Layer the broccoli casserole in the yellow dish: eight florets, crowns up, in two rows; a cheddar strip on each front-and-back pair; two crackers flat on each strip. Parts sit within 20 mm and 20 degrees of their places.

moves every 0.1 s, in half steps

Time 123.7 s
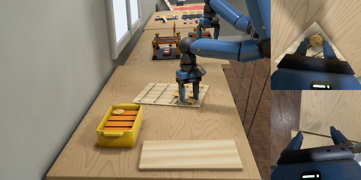C519 R592604727493599510406496466094e642578664 L549637597500600500405500467052e618573558

hold
hold
L500500500500500500497
L500500500500500500496
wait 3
L500500500500500500497
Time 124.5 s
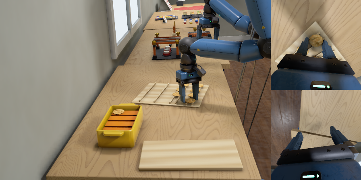C519 R592604727493599510406496466094e642578664 L549637597500600500405500467048e618573558

hold
L500500500500500500497
L500496500
L500490500
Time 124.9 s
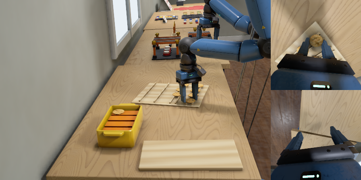C519 R592604727493599510406496466094e642578664 L549637597500600500406500467043e618573558

L500480500
L500468500
L501472498
L500486500
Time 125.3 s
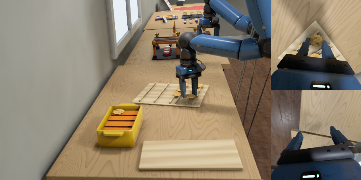C519 R592604727493599510406496466094e642578664 L549631597500600500405500467042e619573558

hold
hold
hold
L494484492
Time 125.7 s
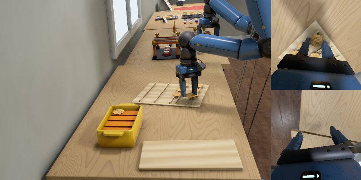C519 R592604727493599510406496466094e642578664 L549631597500600500405500467042e618573558

L487468483500498500500
L470464463500494500500
L451468444500492500500
L441478432500492500500
